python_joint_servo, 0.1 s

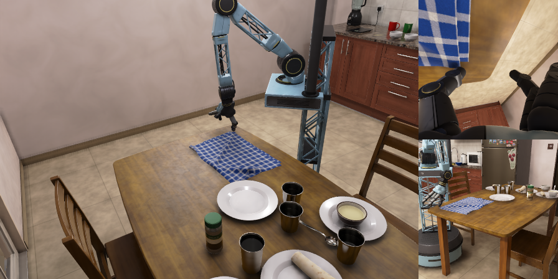R joints -19 43 10 141 92 -30 -31, 428 78 50, 11 -38 -92, 82 -49 30, 97, tips 0 -62 176, 30 125 157, 0 59 179, -30 125 157. Torso joints 540. Camera 0 1835 968, 26 -83 -50, -96 -27 -5
arm.servo_j([-0.325, 0.759, 0.181, 2.457, 1.602, -0.525, -0.545])
arm.gripper.move(0.097)
arm.move_thumb(0.000, -0.062, 0.176)
arm.move_index(0.030, 0.125, 0.157)
arm.move_middle(0.000, 0.059, 0.179)
arm.move_ring(-0.030, 0.125, 0.157)
torso.move(0.540)

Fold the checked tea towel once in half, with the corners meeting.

arm.servo_j([-0.337, 0.775, 0.184, 2.455, 1.589, -0.529, -0.515])
arm.gripper.move(0.098)
arm.move_thumb(0.000, -0.062, 0.175)
